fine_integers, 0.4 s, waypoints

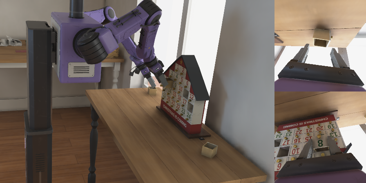R 537 79 978, 57 0 -82, 0 100 0, 49. L 637 422 852, 55 -16 -82, 28 96 0, 72. Base. Camera -223 -1455 1505, 35 88 -33, 94 -34 9
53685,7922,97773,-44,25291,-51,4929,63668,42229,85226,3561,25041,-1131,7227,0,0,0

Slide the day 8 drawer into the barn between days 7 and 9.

55522,7947,97755,-42,25291,-47,3929,63689,42208,85221,3562,25043,-1130,7227,21,0,0
